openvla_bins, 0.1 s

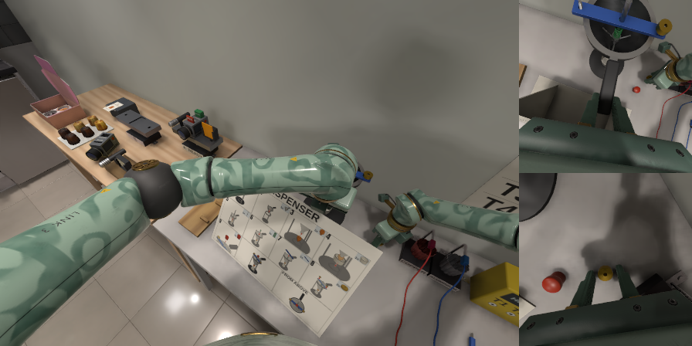R 408 228 705, 1 68 73, 92 -30 27, 38. L 164 75 540, 22 36 90, 85 37 -36, 24. Base. Head 0 47. Camera 1539, 0 -68 -73

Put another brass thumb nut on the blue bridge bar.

128 127 128 128 128 128 47 128 128 128 128 128 128 44 128 128 128 128 128
